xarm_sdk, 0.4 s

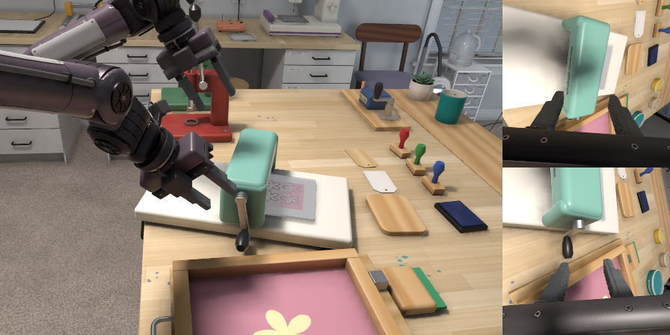R 661 -75 1058, 68 18 -71, 73 -23 64, 46. L 677 135 1147, 51 -14 -85, 82 -21 53, 60. Camera 586 -683 1475, 18 84 -51, 98 -17 6
right.set_servo_cartesian([661.4, -74.8, 1058.2, 137.8, -16.6, 87.2])
right.set_gripper_position(352)
left.set_servo_cartesian([677.2, 135.1, 1147.3, 148.0, 0.1, 75.3])
left.set_gripper_position(464)

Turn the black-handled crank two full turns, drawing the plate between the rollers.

finish()
